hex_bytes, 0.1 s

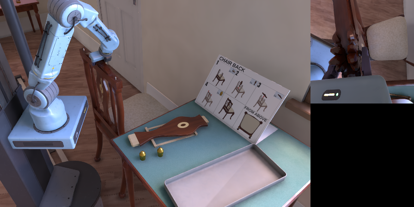R -286 673 1218, -34 82 46, 81 0 59, 47. Base. Camera 1645, 0 62 78, 100 0 0

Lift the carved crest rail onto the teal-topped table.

80A8068068027F080079D800800800
